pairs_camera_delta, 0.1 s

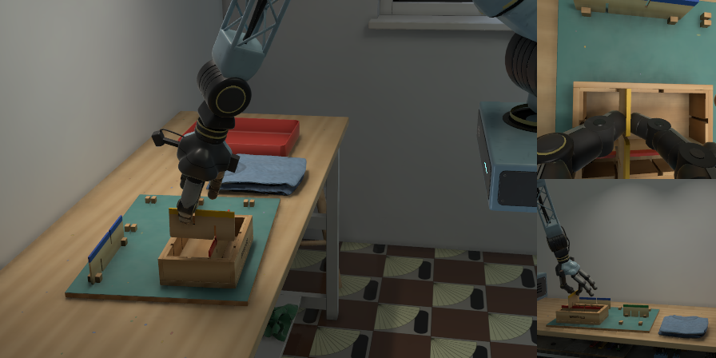R -157 62 1525, -28 81 52, 17 -49 85, 0, tips 0 -12 175, 30 95 176, 0 9 178, -30 95 176. Camera 755, -3 -93 -36

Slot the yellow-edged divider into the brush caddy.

position x=+3 y=+4 z=+1 rotation rx=+0.5 ry=-1.1 rz=+2.9 grip=+1 thumb thumb_x=+0 thumb_y=+19 thumb_z=-10 index index_x=+0 index_y=+0 index_z=+0 middle middle_x=+0 middle_y=-30 middle_z=-17 ring ring_x=+0 ring_y=+0 ring_z=-1
